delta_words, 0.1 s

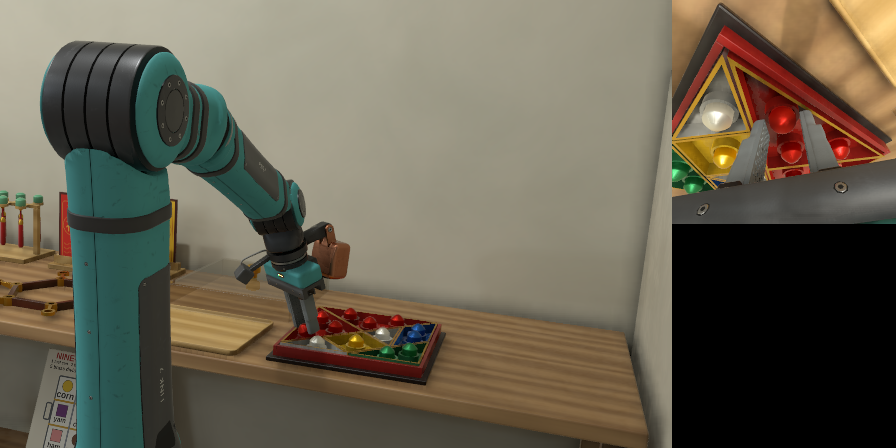R -25 421 1325, 27 94 21, -62 0 79, 31. Camera 468, 1 18 98, 100 -7 0

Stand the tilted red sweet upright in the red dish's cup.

R left 1 down 1 close 3
